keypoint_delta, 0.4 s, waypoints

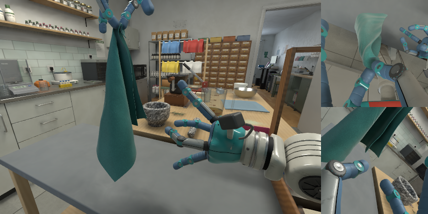R 31 131 276, -85 -2 53, 53 2 85, 26, tips 0 -19 123, 92 0 112, 0 20 123, -94 0 111. L -74 -71 295, 0 100 0, 73 0 69, 0, tips 0 4 124, 76 0 122, 0 -8 123, -83 0 119. Base. Head 0 17. Camera 1162, 0 30 95, 100 0 0

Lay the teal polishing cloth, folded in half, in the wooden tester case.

R482496557492502482492502493t500500500i505500496m500500500r497500497 L500500500t500474480i500500500m500535470r498500499 E500501
